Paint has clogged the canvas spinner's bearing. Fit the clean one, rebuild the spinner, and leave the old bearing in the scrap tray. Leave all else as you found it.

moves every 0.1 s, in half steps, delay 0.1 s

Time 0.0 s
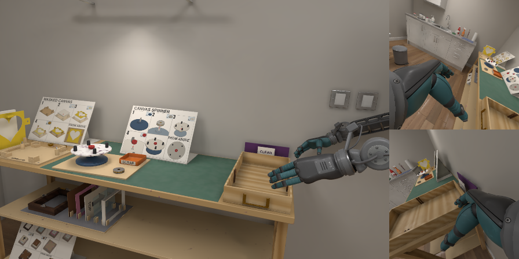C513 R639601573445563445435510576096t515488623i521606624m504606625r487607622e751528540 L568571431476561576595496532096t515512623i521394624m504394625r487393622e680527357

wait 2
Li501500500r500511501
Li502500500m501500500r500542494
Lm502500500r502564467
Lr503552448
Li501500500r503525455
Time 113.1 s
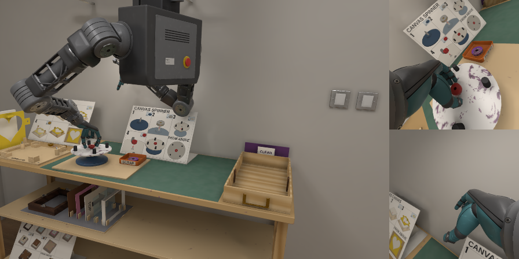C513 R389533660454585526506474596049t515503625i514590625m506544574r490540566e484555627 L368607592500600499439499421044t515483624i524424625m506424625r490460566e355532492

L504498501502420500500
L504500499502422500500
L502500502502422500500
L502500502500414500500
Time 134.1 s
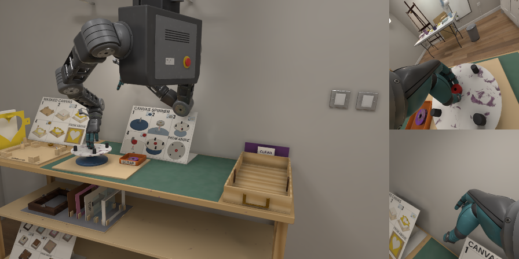C513 R389533660454585526506474596049t515503625i514590625m506544574r490540566e484555627 L368607593500600500480500598023t516472624i524434625m506435625r490457556e368521539

Lt500501500i500499500m500499500
L500500500500492500500t500503500i501497500m500497500
L500500500500478502500t500505500i500495500m500495500
L498502500500460502500t500509500i500492500m500490500r500502504
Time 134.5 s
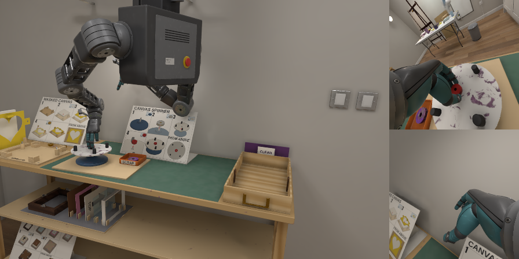C513 R389533660454585526506474596049t515503625i514590625m506544574r490540566e484555627 L368607593500600500477501597027t516474624i524432625m506433625r490457556e368521539

L498502498500436500500t500507500m500493500r500501505
L500502498500416498500r500501505
L498500498500408500500t499501500r500501506
L498500500500408500500e466516442
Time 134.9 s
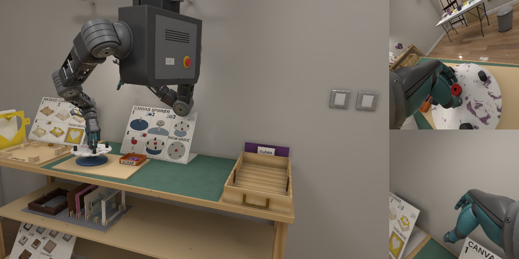C513 R389533660454585526506474596049t515503625i514590625m506544574r490540566e484555627 L368608593500600499431500572043t516482624i524424625m506425625r490458561e365525533

L500500500502410500500r500501504
L500500498502410500500
L500500498500410500500
L500500500500410500500
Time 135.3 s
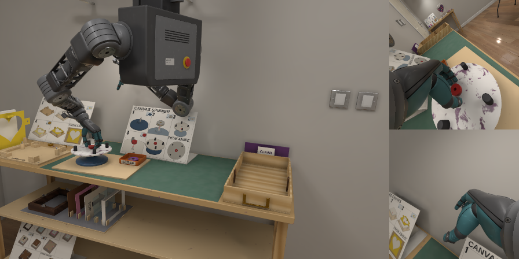C513 R389533660454585526506474596049t515503625i514590625m506544574r490540566e483555627 L368608593500600500402500521043t515482624i524424625m506425625r490459565e360528521

L502498500502412500500e483516407
L502498498502420500500
L502498500502452500500
L502500502502482500500
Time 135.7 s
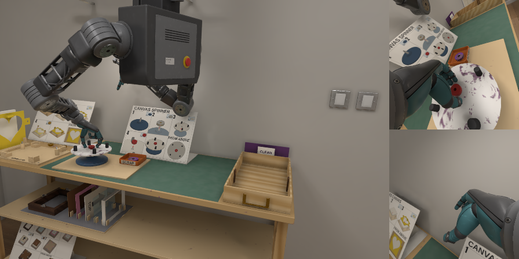C513 R389533660454585526506474596049t515503625i514590625m506544574r490540566e484554627 L368607592500600499411499454043t515482624i524424625m506425625r490459566e356532500

hold
hold
hold
hold
